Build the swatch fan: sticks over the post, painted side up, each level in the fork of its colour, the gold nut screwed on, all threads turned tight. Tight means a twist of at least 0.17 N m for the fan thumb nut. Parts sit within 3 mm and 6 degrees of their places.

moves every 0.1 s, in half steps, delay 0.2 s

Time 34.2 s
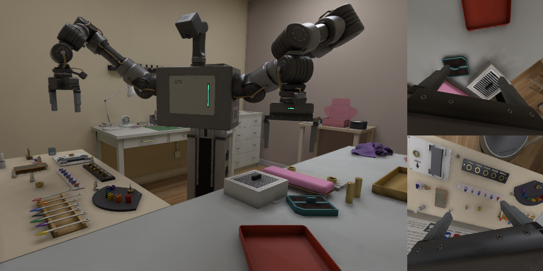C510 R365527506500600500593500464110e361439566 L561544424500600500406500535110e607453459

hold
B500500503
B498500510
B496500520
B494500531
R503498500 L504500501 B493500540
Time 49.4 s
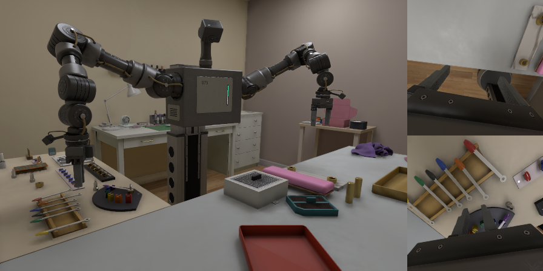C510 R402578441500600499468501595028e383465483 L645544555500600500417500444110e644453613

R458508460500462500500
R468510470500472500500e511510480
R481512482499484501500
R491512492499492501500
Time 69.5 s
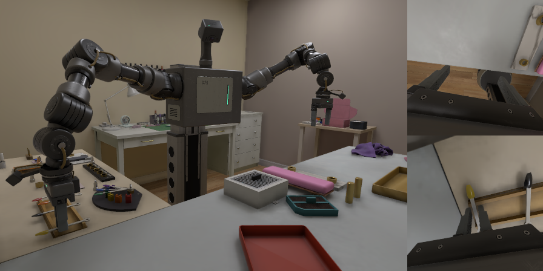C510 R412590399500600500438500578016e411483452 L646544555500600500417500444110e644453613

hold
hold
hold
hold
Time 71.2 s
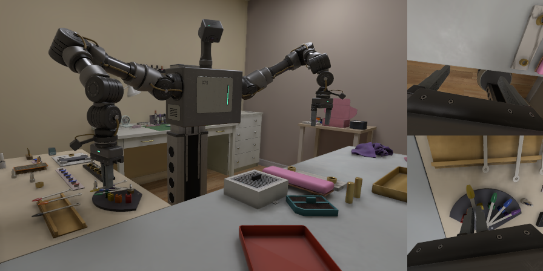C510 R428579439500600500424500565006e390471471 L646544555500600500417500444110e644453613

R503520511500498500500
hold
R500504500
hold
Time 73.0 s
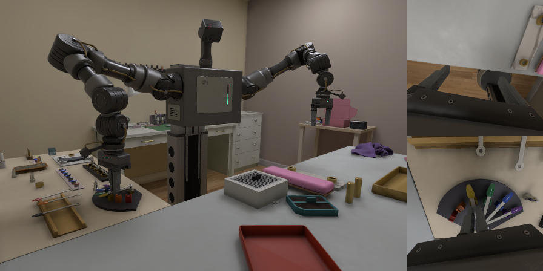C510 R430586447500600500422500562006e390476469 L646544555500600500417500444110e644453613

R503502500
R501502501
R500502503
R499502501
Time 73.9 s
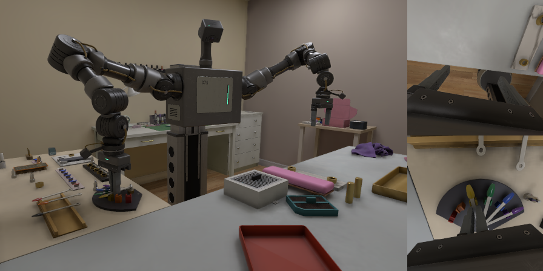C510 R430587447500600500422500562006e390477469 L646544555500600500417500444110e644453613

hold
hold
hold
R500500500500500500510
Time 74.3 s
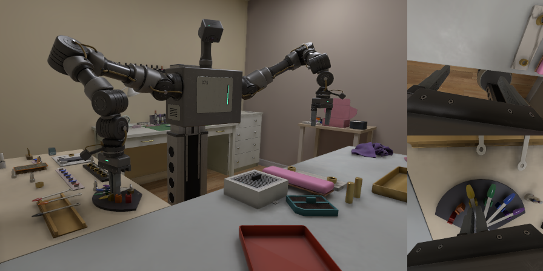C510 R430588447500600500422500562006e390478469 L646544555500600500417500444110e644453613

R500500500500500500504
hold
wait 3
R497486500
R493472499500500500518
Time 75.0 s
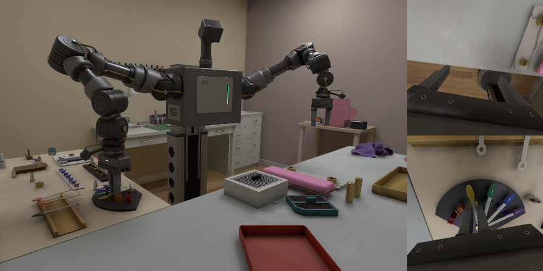C510 R430588447500600500422500562010e390478469 L646544555500600500417500444110e644453613

R467460497500504500500
R436458492500508500500e480450544
R406468485500512500500e481448549
R385484481500514500500e483458544
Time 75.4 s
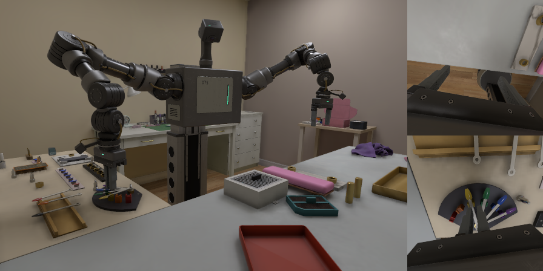C510 R426581446500600500423500564018e388473472 L646544555500600500417500444110e644453613

R382496481500512500500
R391502484500512500500
R411506486500510500500
R432510490499508501500
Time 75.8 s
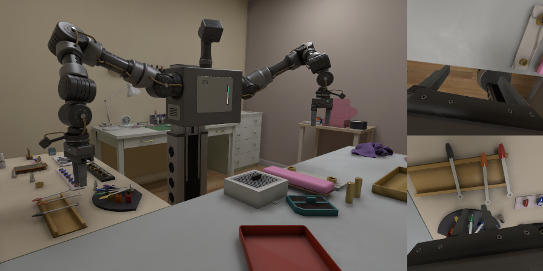C510 R402578442501600500429500570028e384465481 L645544555500600500417500444110e644453613

R459514494
R480514498500502503500
R493508499
R499502499
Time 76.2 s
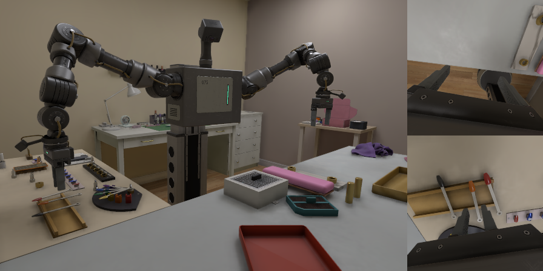C510 R389581440500600500432500574028e382465483 L645544555500600500417500444110e644453613

R500500500500500500500
hold
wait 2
R501510501500500500488
R501520501
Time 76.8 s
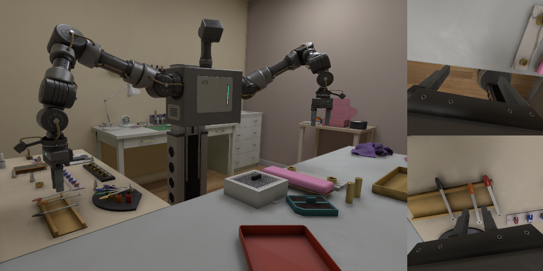C510 R389582440500600500433500574028e382466483 L645544555500600500417500444110e644453613

R501530501
R500534500
R500530500
R500520500
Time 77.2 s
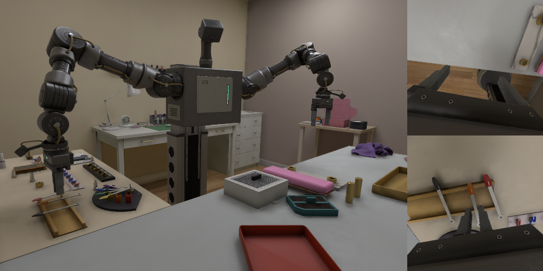C510 R389585440500600500433500574016e382469482 L646544555500600500417500444110e644453613

R500510500
hold
hold
R500498500500500500484
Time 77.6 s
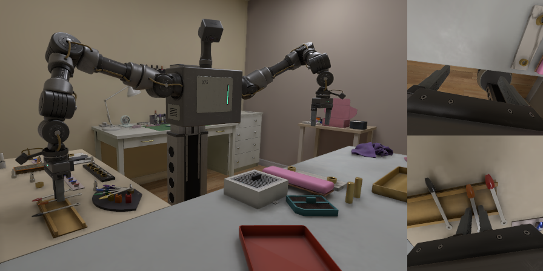C510 R389590440500600500433500574016e381473481 L645544555500600500417500444110e644453613

hold
hold
hold
hold
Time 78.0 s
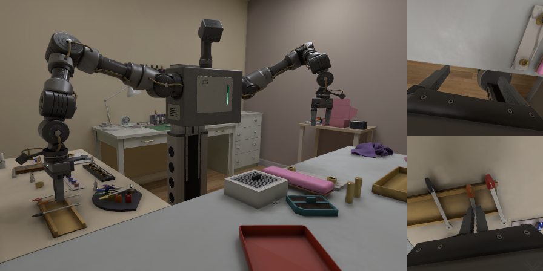C510 R389590440500600500433500574008e381473481 L645544555500600500417500444110e644453613

hold
R501486501
R506470503
R526454502500492500500
R551446504500482500500
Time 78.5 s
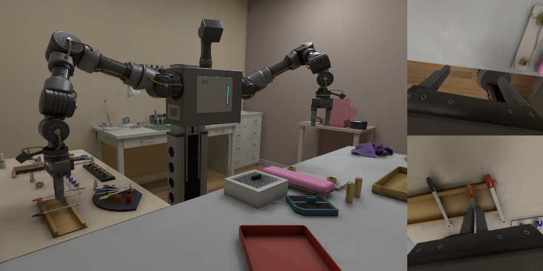C510 R389588440500600500433500574006e381472481 L645544555500600500417500444110e644453613

R585458507501470499500
R611476509501460499500
R620492510501456499500e525508465
R619500509501456499500e529518455
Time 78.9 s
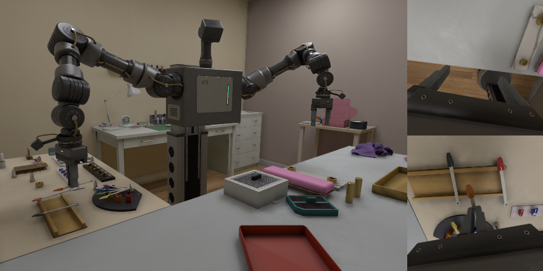C510 R400579441500600500424500565006e383465482 L646544555500600500417500444110e644453613

R606504507501462499500e530522454
R594504506501468499500
R568508504501476499500
R548512502499482499500
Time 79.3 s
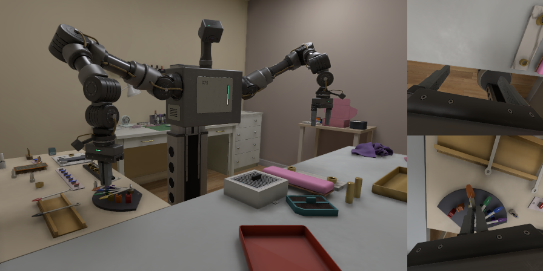C510 R427579444500600501406499535006e390468473 L646544555500600500417500444110e644453613

R527518501499490499500
R510518501
R503512500
R500504500
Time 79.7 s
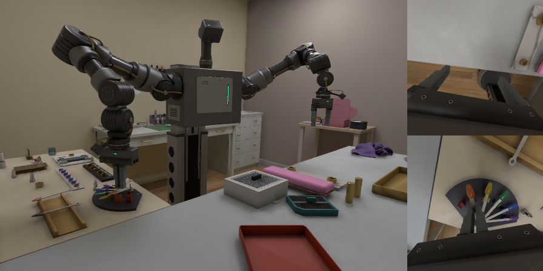C510 R436582444500600501403499525006e396470466 L646544555500600500417500444110e644453613

hold
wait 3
R500502500
R500504500
R500506500
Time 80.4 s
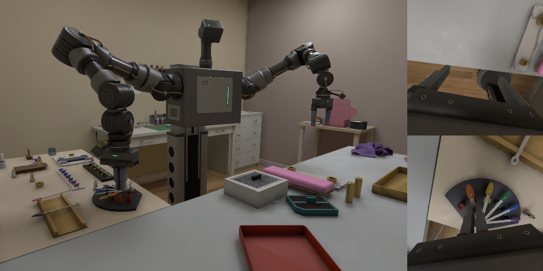C510 R436583444500600501403500525006e396471466 L646544555500600500417500444110e644453613

R500506500
R500506500
R500508500
R500508500
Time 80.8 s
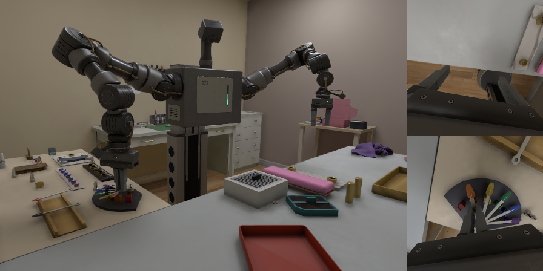C510 R436584444500600501403500525006e396472465 L646544555500600500417500444110e644453613

R500508500
R500506500
R500506500
hold
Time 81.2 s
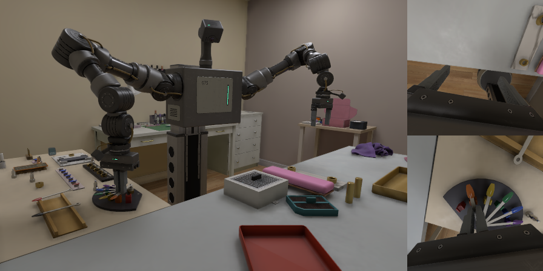C510 R436586444500600501403500525006e397473464 L646544555500600500417500444110e644453613

R501502501
R501500501
hold
hold
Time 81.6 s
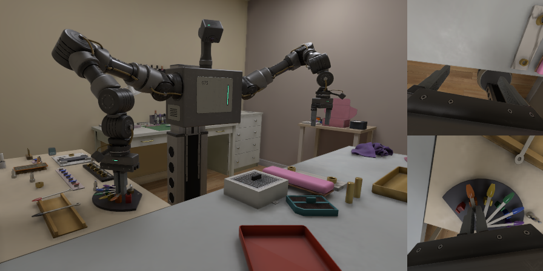C510 R436587444500600501403500525006e397474464 L646544555500600500417500444110e644453613

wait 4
R499502499
hold
hold
R501500499
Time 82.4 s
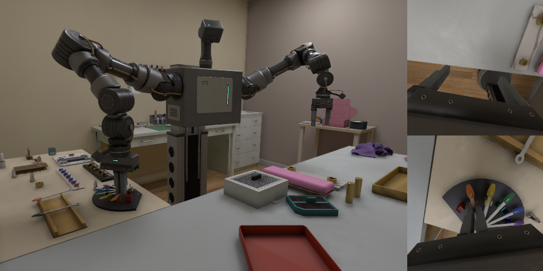C510 R436587444500600501403500525006e397474464 L646544555500600500417500444110e644453613

R503500500
R501500501
hold
R499502501
hold
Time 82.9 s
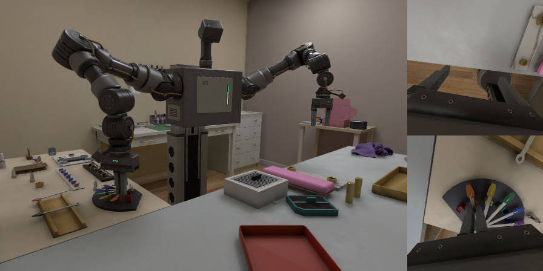C510 R436587444500600501403500525006e397474464 L645544555500600500417500444110e644453613

R500500500
R501500499
hold
hold
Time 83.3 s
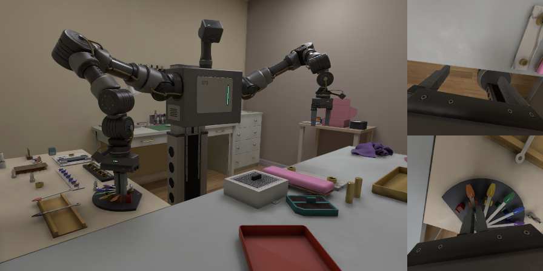C510 R436587444500600501403500525006e397474464 L646544555500600500417500444110e644453613

R500500500500500500510
R500500500500500500504
hold
hold
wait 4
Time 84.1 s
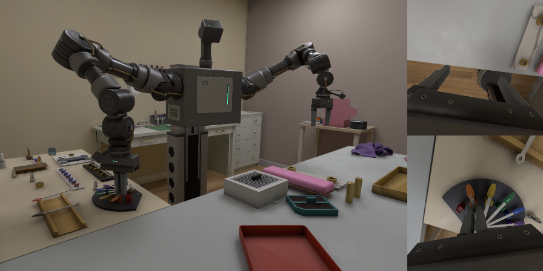C510 R436587444500600501403500525006e397474464 L646544555500600500417500444110e644453613

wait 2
R500490500
R494478500500502500518
R475466501500504500500
R452462504500508500500
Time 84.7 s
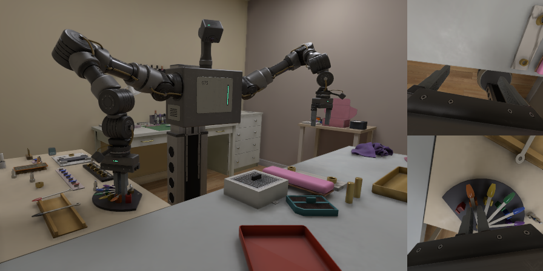C510 R436586444500600501403500525010e397474464 L646544555500600500417500444110e644453613

R422470506500514500500e452478559
R400482507500520500500e458470562
R391492507500522500500e469466556
R388498507500522500500e480466547
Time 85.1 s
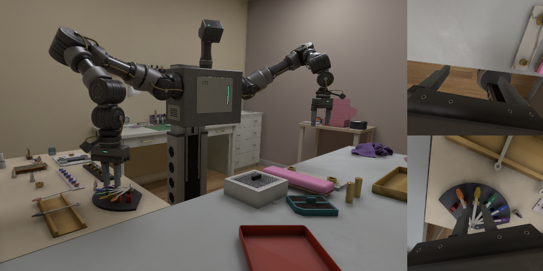C510 R426579445500600501405500531028e389470473 L646544555500600500417500444110e644453613

R387500508500522500500
R387500508500522503500
R396502508500520503500
R411504506499516501500
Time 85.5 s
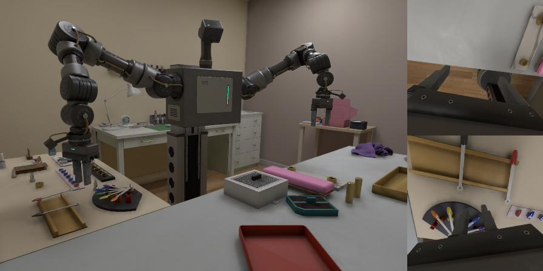C510 R403578446501600501411501546028e383463484 L646544555500600500417500444110e644453613

R429506504499514501500
R448510505500510500500
R469514504500506500500
R487514502
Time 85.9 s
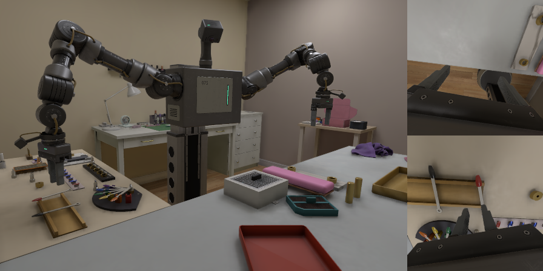C510 R383579447501600500418501557028e381462489 L645544555500600500417500444110e644453613

R497508500
R500502500
hold
hold
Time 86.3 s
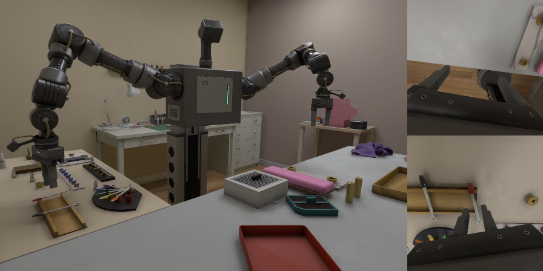C510 R379582447501600500419501559028e380464489 L645544555500600500417500444110e644453613

hold
R500510500501500501488
R503520500
R503530500
R500534500
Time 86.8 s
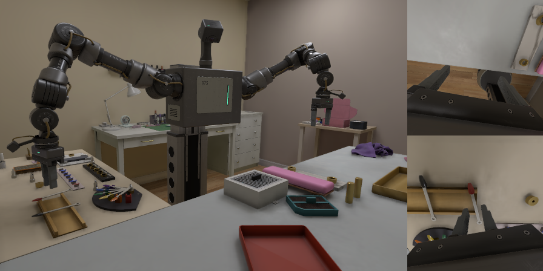C510 R379582447500600500419500559027e380464488 L645544555500600500417500444110e644453613

R500530500
R500520500
hold
hold
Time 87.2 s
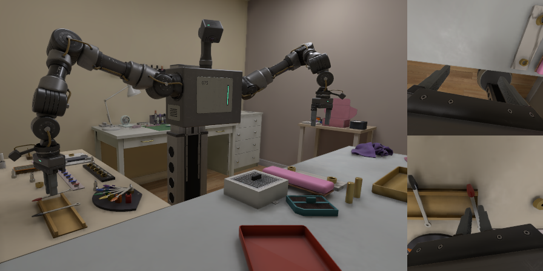C510 R379589447500600501419500559016e379469486 L645544555500600500417500444110e644453613

R500498500500500500484
hold
hold
hold
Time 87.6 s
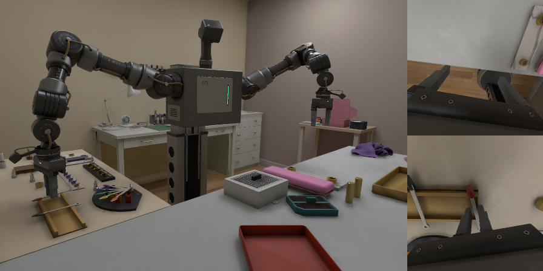C510 R379590447500600501419500559016e379470486 L646544555500600500417500444110e644453613

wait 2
R500490500
R503476500
R517458500500494500500
R537448499500486500500
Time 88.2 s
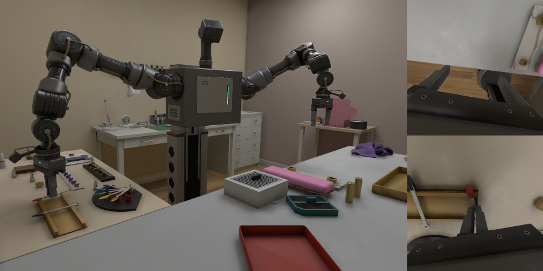C510 R379590447500600501419500559006e379470486 L645544555500600500417500444110e644453613

R568454496500474500500
R593470495500466500500
R607486492500462500500
R613496492501460499500
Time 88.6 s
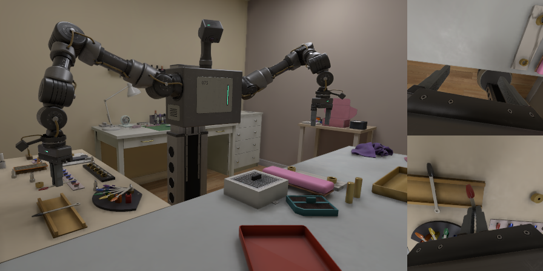C510 R387580447500600500414500550006e381463487 L645544555500600500417500444110e644453613

R614502493501458499500
R614502493501458499500
R612500493501458499500e528530447
R604500492499462499500e538522445
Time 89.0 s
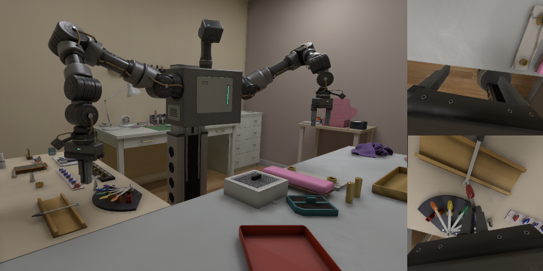C510 R411578445500600501403499523006e385465481 L645544555500600500417500444110e644453613

R590502492499468499500e547508448
R576504495500474497500
R556510496500480497500
R541514498499486499500
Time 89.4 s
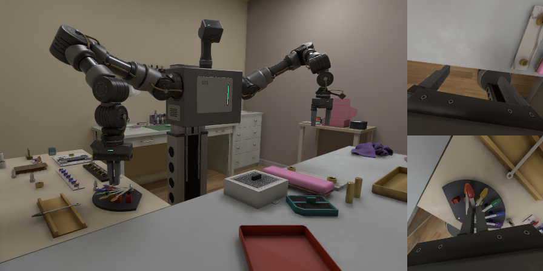C510 R433579444499600501400499495006e393469469 L646544555500600500417500444110e644453613

R521516498500492500500
R507516498
hold
hold
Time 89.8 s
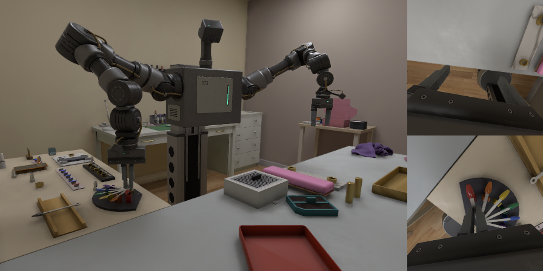C510 R442582444499600501401500483006e402469462 L646544555500600500417500444110e644453613

hold
hold
R500500500
hold
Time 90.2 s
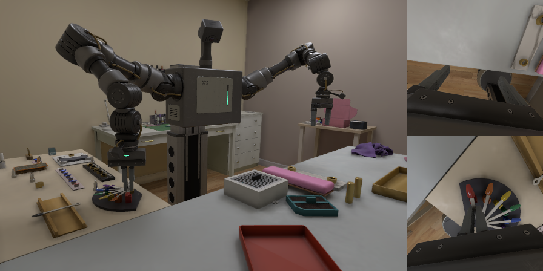C510 R442583444500600501401500483006e402470462 L645544555500600500417500444110e644453613

hold
R500502500
R500504500
R500506500
R500506500
R500506500
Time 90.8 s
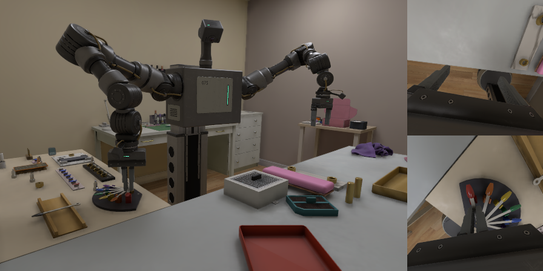C510 R442583444500600501401500483006e402470462 L646544555500600500417500444110e644453613

R500506500
R500508500
R500510500
R500508500
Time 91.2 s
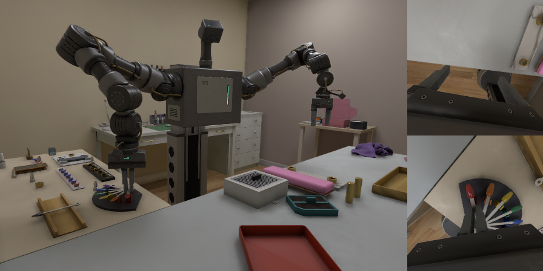C510 R442585444500600501401500483006e402471461 L646544555500600500417500444110e644453613

R500506500
hold
R501502501
hold
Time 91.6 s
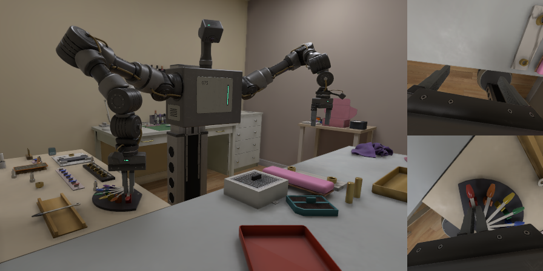C510 R442586444500600501401500483006e403472460 L645544555500600500417500444110e644453613

R499502501
hold
R497502500
hold
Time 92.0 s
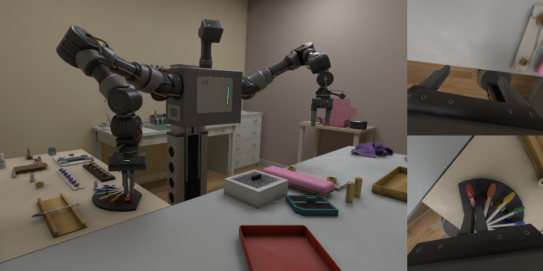C510 R442586444500600501401500483006e403472460 L646544555500600500417500444110e644453613

R500500500
hold
hold
hold
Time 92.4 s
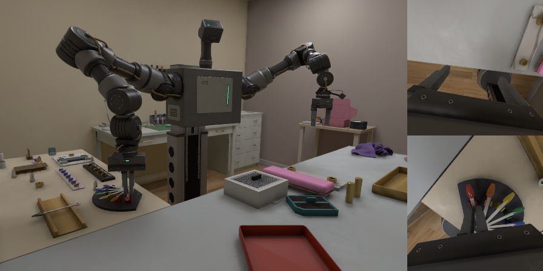C510 R442587444500600501401500483006e402473460 L645544555500600500417500444110e644453613

R500500500500500500510
R500500500500500500504
hold
hold
hold
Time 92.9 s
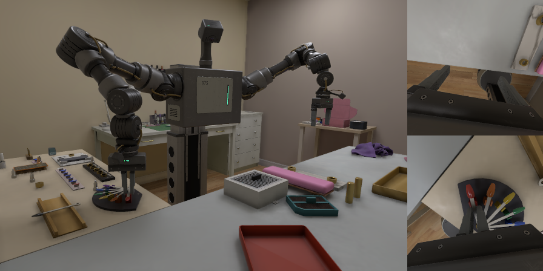C510 R442587444500600501401500483010e403473460 L646544555500600500417500444110e644453613

hold
R500486500
R496470502500500500530
R482450507500496500500
R461438515500490500500
R434442523500484500500e451452569
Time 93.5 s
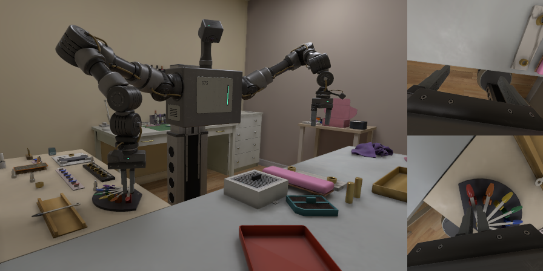C510 R442584444500600501401500483010e401471462 L646544555500600500417500444110e644453613

R412458532500480500500e454444577
R396472536500476500500e452452585
R389484541500474500500e462456583
R382494542501474501500
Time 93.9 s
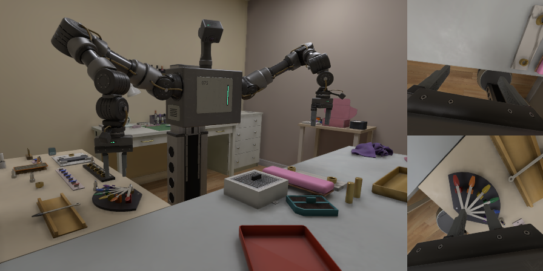C510 R431573447500600500403500475040e391462476 L645544555500600500417500444110e644453613

R382498542501474501500
R382500542500472500500
R384500541500474500500
R385502542501474501500
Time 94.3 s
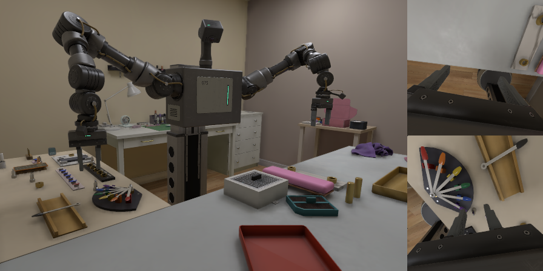C510 R404570457500600500411501454040e383453492 L646544555500600500417500444110e644453613

R385502542500472503500
R389506541499474501500
R396510536500476500500
R405520533500478500500
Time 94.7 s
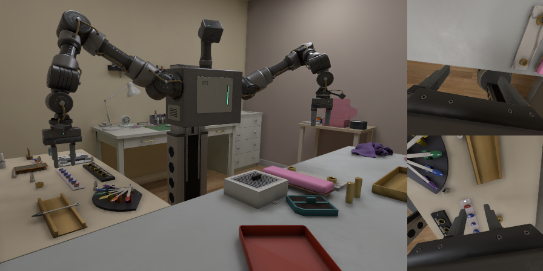C510 R382570464500600500420501440040e380450503 L645544555500600500417500444110e644453613

R416530530501480501500
R433540524500484503500
R454546517499488501500
R476540508
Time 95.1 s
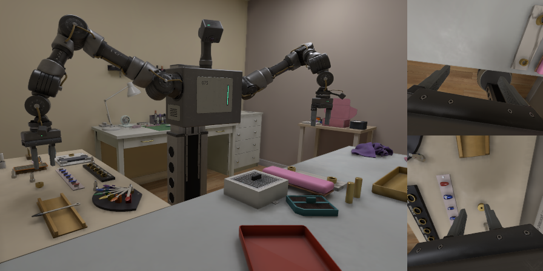C510 R358574472501600500433501425040e377453506 L645544555500600500417500444110e644453613

R492528503
R500514500
R501504499
hold
